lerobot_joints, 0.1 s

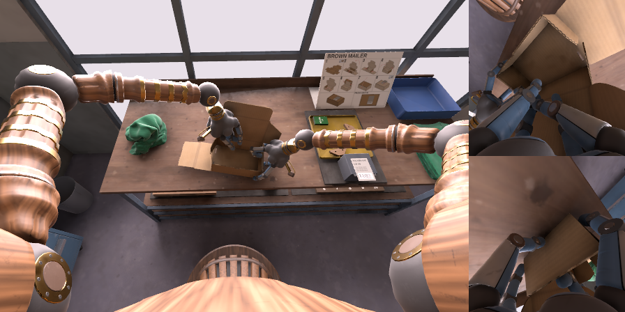R joints 53 74 -130 99 84 -24 -33, 598 -144 25, 14 53 -83, 19 81 55, 35, tips 0 -18 178, 89 6 179, 0 37 123, -85 -1 178. L joints 28 83 -114 96 88 -54 -27, 641 -4 145, -3 -26 -96, 7 96 -27, 0, tips 0 -28 160, 24 -6 188, -1 -35 190, -32 -3 190. Torso joints 480. Base. Head -2 59. Camera 101 -4 909, 52 -2 -85, -3 -100 0
{"right_j1.pos": 53.1, "right_j2.pos": 74.3, "right_j3.pos": -129.8, "right_j4.pos": 99.1, "right_j5.pos": 84.3, "right_j6.pos": -24.5, "right_j7.pos": -32.9, "right_grip.pos": 18, "right_thumb_x.pos": 0.0, "right_thumb_y.pos": -18.3, "right_thumb_z.pos": 178.1, "right_index_x.pos": 89.5, "right_index_y.pos": 6.0, "right_index_z.pos": 179.3, "right_middle_x.pos": -0.5, "right_middle_y.pos": 36.7, "right_middle_z.pos": 122.7, "right_ring_x.pos": -85.1, "right_ring_y.pos": -0.9, "right_ring_z.pos": 178.5, "left_j1.pos": 28.2, "left_j2.pos": 82.6, "left_j3.pos": -113.6, "left_j4.pos": 95.7, "left_j5.pos": 87.8, "left_j6.pos": -53.7, "left_j7.pos": -27.2, "left_grip.pos": 0, "left_thumb_x.pos": 0.0, "left_thumb_y.pos": -28.1, "left_thumb_z.pos": 159.8, "left_index_x.pos": 23.9, "left_index_y.pos": -5.5, "left_index_z.pos": 188.1, "left_middle_x.pos": -1.0, "left_middle_y.pos": -35.2, "left_middle_z.pos": 189.5, "left_ring_x.pos": -32.5, "left_ring_y.pos": -3.2, "left_ring_z.pos": 190.1, "t1.pos": 479.7, "forward.pos": 0.0, "left.pos": 0.0, "turn_left.pos": 0.0, "pan.pos": -1.8, "tilt.pos": 58.6}

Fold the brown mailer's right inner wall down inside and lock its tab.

{"right_j1.pos": 52.8, "right_j2.pos": 72.9, "right_j3.pos": -130.0, "right_j4.pos": 97.4, "right_j5.pos": 85.7, "right_j6.pos": -24.1, "right_j7.pos": -35.1, "right_grip.pos": 19, "right_thumb_x.pos": 0.0, "right_thumb_y.pos": -23.1, "right_thumb_z.pos": 181.1, "right_index_x.pos": 85.9, "right_index_y.pos": -3.5, "right_index_z.pos": 178.3, "right_middle_x.pos": -0.1, "right_middle_y.pos": 33.2, "right_middle_z.pos": 131.6, "right_ring_x.pos": -84.7, "right_ring_y.pos": 0.6, "right_ring_z.pos": 179.0, "left_j1.pos": 26.8, "left_j2.pos": 83.0, "left_j3.pos": -113.1, "left_j4.pos": 91.6, "left_j5.pos": 90.2, "left_j6.pos": -54.5, "left_j7.pos": -33.4, "left_grip.pos": 0, "left_thumb_x.pos": 0.0, "left_thumb_y.pos": -28.9, "left_thumb_z.pos": 158.9, "left_index_x.pos": 31.7, "left_index_y.pos": -5.5, "left_index_z.pos": 189.4, "left_middle_x.pos": -0.9, "left_middle_y.pos": -32.5, "left_middle_z.pos": 188.8, "left_ring_x.pos": -34.5, "left_ring_y.pos": -3.2, "left_ring_z.pos": 190.1, "t1.pos": 478.5, "forward.pos": 0.0, "left.pos": 0.1, "turn_left.pos": 0.0, "pan.pos": -1.8, "tilt.pos": 58.6}
